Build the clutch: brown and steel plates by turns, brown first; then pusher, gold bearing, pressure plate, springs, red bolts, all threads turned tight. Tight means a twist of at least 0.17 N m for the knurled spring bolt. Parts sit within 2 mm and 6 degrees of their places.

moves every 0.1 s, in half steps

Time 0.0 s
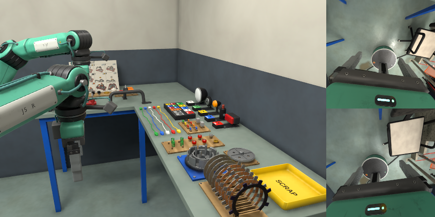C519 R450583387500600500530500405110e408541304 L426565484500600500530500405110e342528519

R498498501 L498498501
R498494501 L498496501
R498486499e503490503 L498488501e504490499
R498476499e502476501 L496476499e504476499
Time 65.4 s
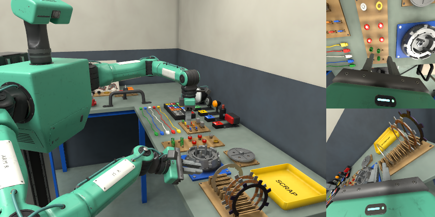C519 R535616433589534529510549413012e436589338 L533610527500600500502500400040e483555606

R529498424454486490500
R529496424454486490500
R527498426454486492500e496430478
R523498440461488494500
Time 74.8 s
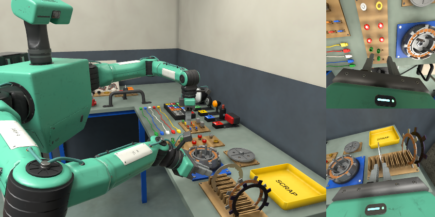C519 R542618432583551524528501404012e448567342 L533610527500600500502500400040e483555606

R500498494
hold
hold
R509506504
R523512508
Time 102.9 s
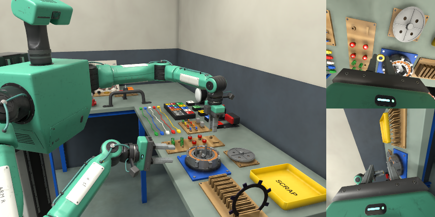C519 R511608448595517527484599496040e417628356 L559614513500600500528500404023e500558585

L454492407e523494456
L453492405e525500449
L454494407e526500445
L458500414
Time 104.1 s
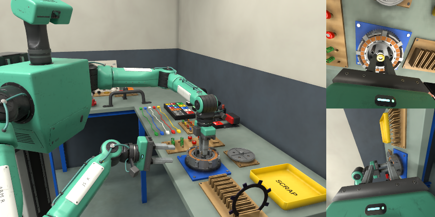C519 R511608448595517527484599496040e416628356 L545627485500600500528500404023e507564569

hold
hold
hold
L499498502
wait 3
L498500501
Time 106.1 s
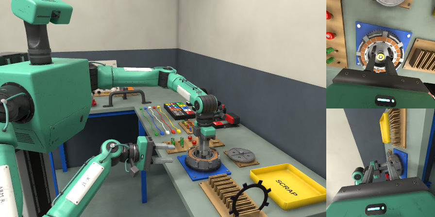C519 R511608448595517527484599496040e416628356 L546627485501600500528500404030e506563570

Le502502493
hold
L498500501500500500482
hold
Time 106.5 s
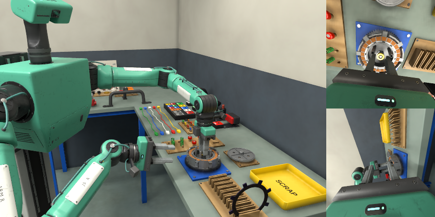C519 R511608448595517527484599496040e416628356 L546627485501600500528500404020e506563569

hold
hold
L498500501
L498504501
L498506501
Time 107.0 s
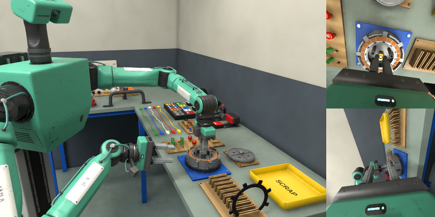C519 R511608448595517527484599496040e416628356 L546628485501600500528500404012e506564569

L498508501
L498510501
L498516501
L498518501
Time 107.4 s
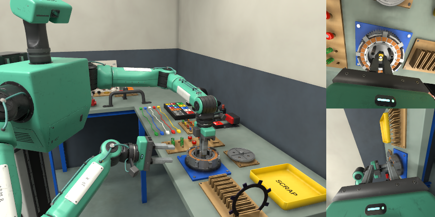C519 R511608448595517527484599496040e416628356 L546628485501600500528500404012e506564569

L498522501
L498526501
L498530501
L498534501
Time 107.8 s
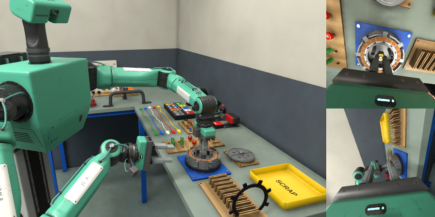C519 R511608448595517527484599496040e416628356 L546628485501600500528500404012e506564569

L498538501
L502502499
L500502500
hold
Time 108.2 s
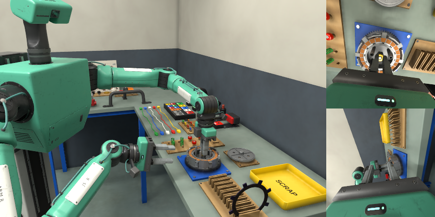C519 R512609447595517527483599496040e416628356 L546628485500600501528500404012e507564569

hold
hold
hold
R498500501 L494476502
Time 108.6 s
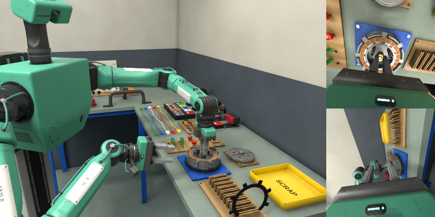C519 R511608448595517527484599496040e416628356 L546628485501600500528500404012e506564569

L494448502
L502426501
L516426506500500500524
L548454518e506476486
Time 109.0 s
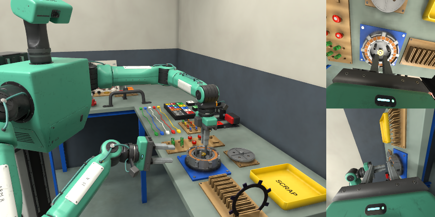C519 R511608448595517527484599496040e416628356 L547615486501600500528500404012e506559570

Re500498500 L578492528e507490479
L593510535
L593514537
L590516533
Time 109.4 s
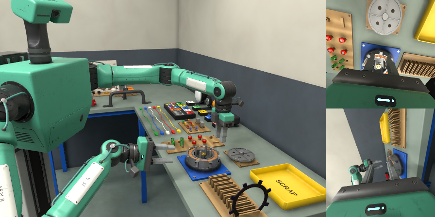C519 R512608448595517527484599496040e416628356 L567615493500600500528500404036e508559565

L586526532
L581540532
L574552529
L560550523
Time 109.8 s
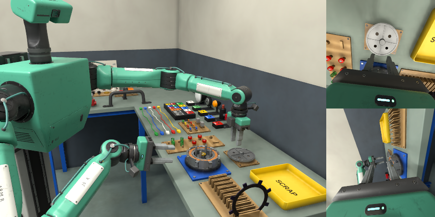C519 R511608448595517527484599496040e416628356 L585624499500600500528500404036e510563555

L542540515
L521520509
L503506503502500499500
hold
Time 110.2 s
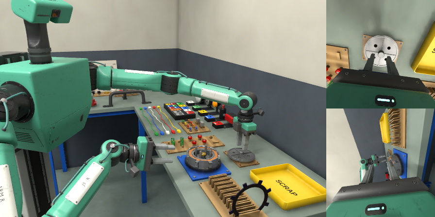C519 R511608448595517527484599496040e416628356 L592629501500600500528500404036e511566549

hold
L498498499
hold
L498500499
L498512499
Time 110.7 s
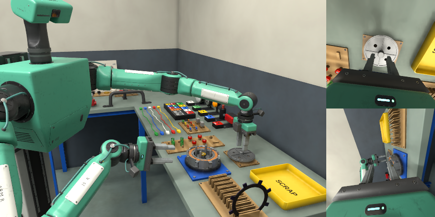C519 R511608448595517527484599496040e416628356 L592630501500600501528501404036e511566548

L498526499499500498500e499510490
L499530498e500514485
L498526501e500514485
L496514499
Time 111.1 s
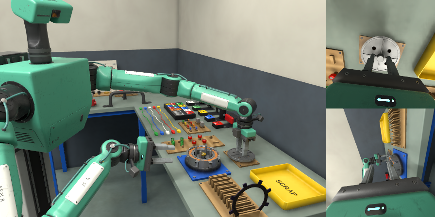C519 R511608448595517527484599496040e416628356 L592636501501600501528500404036e511568547

L496502501
hold
L498498501500500500464
hold
hold
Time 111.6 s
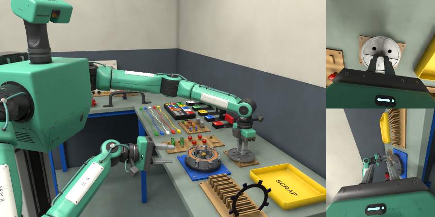C519 R511608448595517527484599496040e416628356 L592636501501600500528500404021e511568547

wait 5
L496500501
hold
hold
L496474501
L496446501
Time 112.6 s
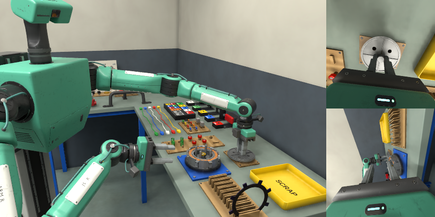C519 R511608448595517527484599496040e416628356 L592635501500600501528500404021e511568548

L496414499
L486400495
L458414485e498460530
L429440476e494472545
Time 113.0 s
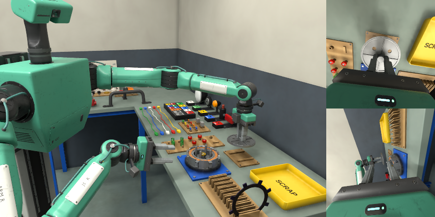C519 R511608448595517527484599496040e416628356 L588617500501600500528500404021e511559554

L410470469e487486551
L401488465e486498547
L397498464e488502539
L397500464e491506527
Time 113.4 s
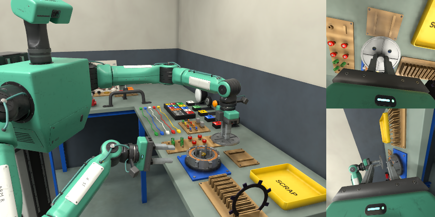C519 R511608448595517527484599496040e416628356 L567613493501600501528500404021e508557566

L396498462e493502521
L401500465
L427512475
L456522483
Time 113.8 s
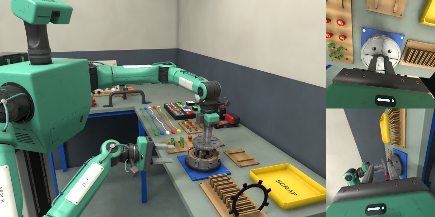C519 R511608448595517527484599496040e416628356 L548614486501600501528500404021e506558570

L479520491
hold
hold
hold
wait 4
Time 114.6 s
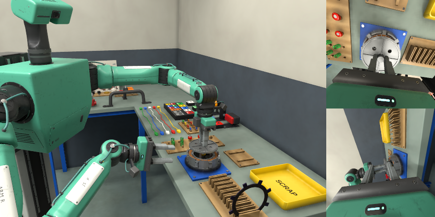C519 R511608448595517527484599496040e416628356 L545617485500600500528500404021e506559570

L498498499500498500500
L500504500
L500508500
L498508501
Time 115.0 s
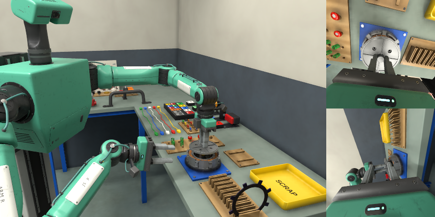C519 R511608448595517527484599496040e416628356 L546618485500600500529500404021e507560570

L498506499
L498508499
L498508501
L498508501
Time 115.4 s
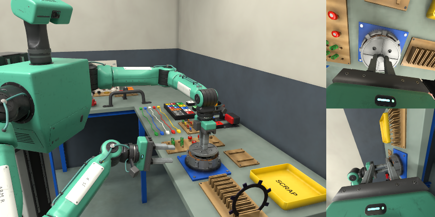C519 R511608448595517527484599496040e416628356 L546621485500600500529500404021e507561570

L496508501
L496508501
L498506501
L498506499
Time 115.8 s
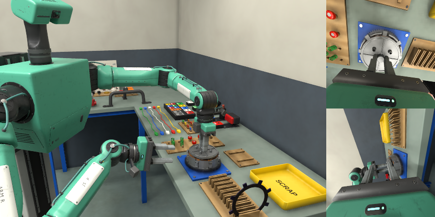C519 R511608448595517527484599496040e416628356 L545623485500600500529500404021e506562570

L498508499
L498508501
L498508501498500501500
L498508501
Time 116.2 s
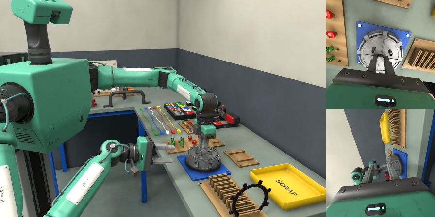C519 R511608448595517527484599496040e416628356 L545626485500600500529500404021e506564570

L498504501500500500500
hold
hold
L498498501
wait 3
L498496501
hold
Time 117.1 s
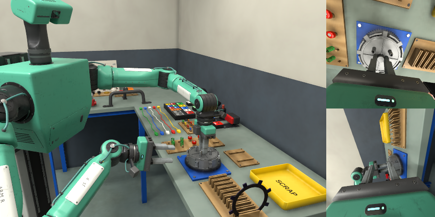C519 R511608448595517527484599496040e416628356 L545626485500600500529500404021e506564570

hold
hold
L498496499500500500510
L498498499500500500508
hold
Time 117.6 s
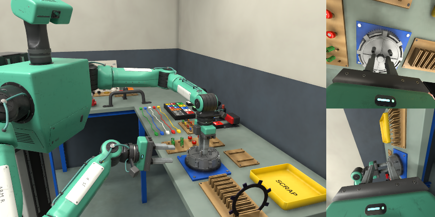C519 R511608448595517527484599496040e416628356 L545626485500600500529500404031e506564570

hold
hold
L498482501
L498458501
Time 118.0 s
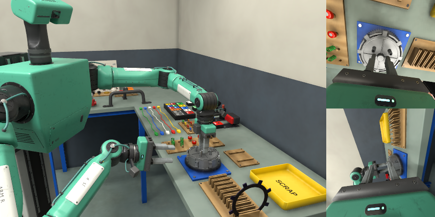C519 R511608448595517527484599496040e416628356 L546623485500600500529500404029e506564570

L489448520500496500500
L474454549500490500503
L463470577500484500500
L457490593502476499500
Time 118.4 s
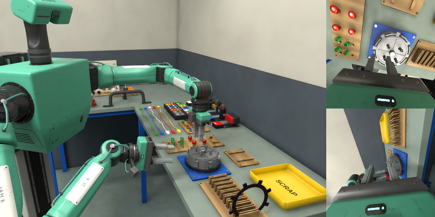C519 R511608448595517527484599496040e416628356 L540615498500600500538500407032e502560580

L454508596502472499500e449494587
L454516596500472500500
L457528591500472500500
L458546582500472500500
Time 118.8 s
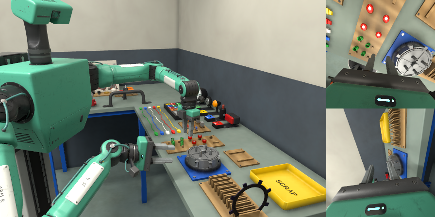C519 R511608448595517527484599496040e416628356 L531621518501600500557499418032e490560599

L465552570501476502500
L475548551501482502500
L483532530502490499500
L492510510502496499500
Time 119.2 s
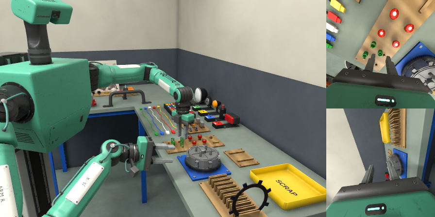C519 R511608448595517527484599496040e416628356 L526630528500600500566500425032e481563608

hold
hold
L498498499
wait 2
L498506499
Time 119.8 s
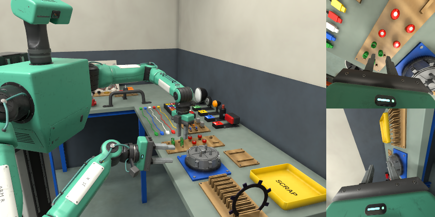C519 R511608448595517527484599496040e416628356 L526630528500600501566500425032e481563609

L498520501
L498530501
L498530499
L498520499
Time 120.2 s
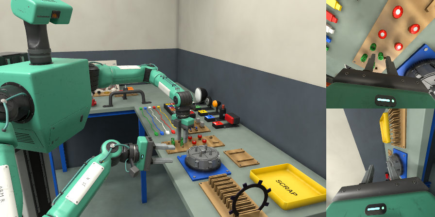C519 R511608448595517527484599496040e416628356 L526636529500600501566501425032e481565608

L498506499
hold
L498498499500500500478
hold
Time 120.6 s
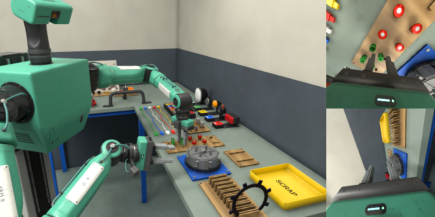C519 R511608448595517527484599496040e416628356 L526637528500600501566500425024e481566608

hold
hold
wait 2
L498474499
L498450499500502500500
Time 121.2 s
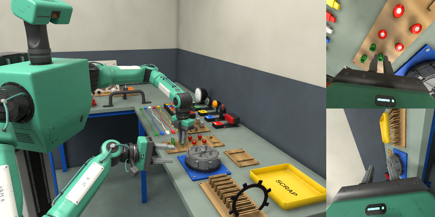C519 R511608448595517527484599496040e416628356 L526637528500600501566501425017e481565608

L498426499500504500500e499472504
L499412496500508500500e504468499
L504414476500514500500e517472487
L512428453500518500500
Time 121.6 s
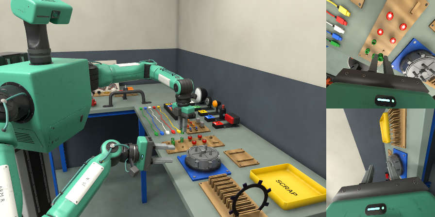C519 R511608448595517527484599496040e416628356 L526620528500600500563500422017e482559608

L522454430500518500500
L526482412500518500500
L528496405500520500500
L528498405500520500500
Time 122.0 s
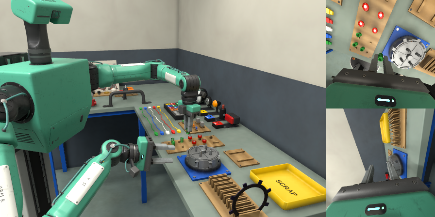C519 R512608448595517527484599496040e416628356 L532612509500600500549500413017e494558593

L526498406498518499500e552500419
L526498408498518499500e547496416
L527498410499518498500
L526500412500518500500
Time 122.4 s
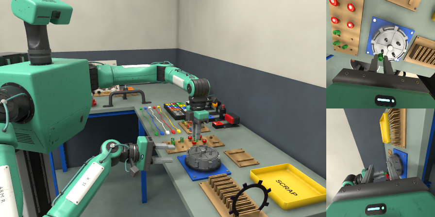C519 R511608448595517527484599496040e416628356 L538612491500600500538500407017e505558575

L519510433500514500500
L510518462499510498500
L502514485499506498500
hold
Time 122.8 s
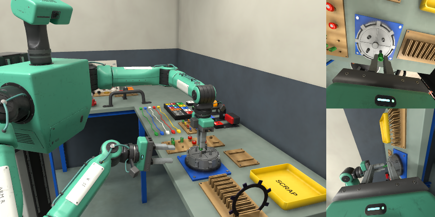C519 R511608448595517527484599496040e416628356 L542615478500600500528500404017e508560565

L498498501
hold
hold
L498506501
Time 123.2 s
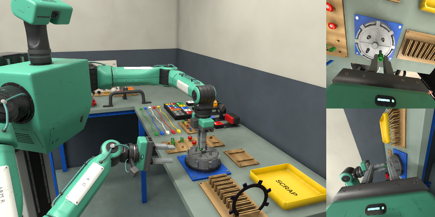C519 R511608448595517527484599496040e416628356 L542616478500600500528500404017e508560565

L498514501
L498520501
L498522501
L498524501
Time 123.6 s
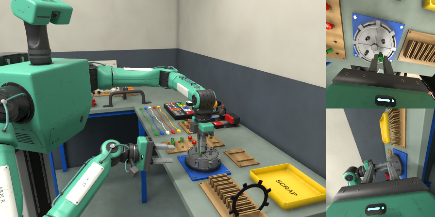C519 R511608448595517527484599496040e416628356 L542620478500600500528500404017e508562565

L498522501500500500510
L496512501500500500508
hold
hold
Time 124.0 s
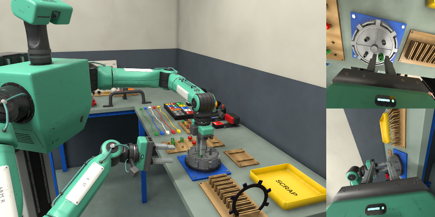C519 R511608448595517527484599496040e416628356 L542623478500600500528500404025e508564565

hold
hold
L500474500
L495450505499500498507e500474506
L479452529499494498500e491472529
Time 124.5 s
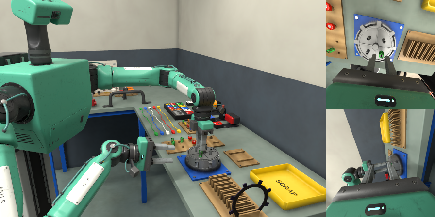C519 R511608448595517527484599496040e416628356 L541617479501600500529500404032e508561566

L464468558500488500500
L457486578500482500500
L453500586500476500500
L451508586501472502500
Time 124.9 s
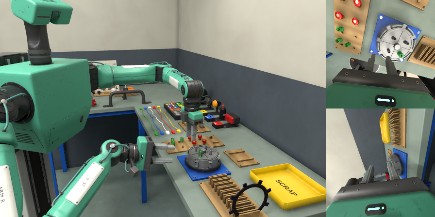C519 R511608448595517527484599496040e416628356 L533614494501600500541499409032e501559582

L451510584501472502500
L450518582500474500500
L450528580500474500500e444504569
L454540575502474501500
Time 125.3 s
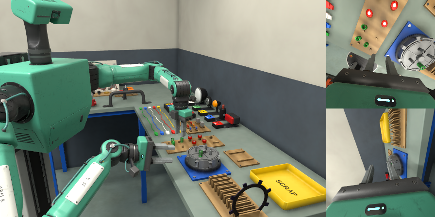C519 R511608448595517527484599496040e416628356 L521620515501600500561499421032e489561600

L459548569502474501500
L467546555500478500500
L476534540500484500500
L485518521
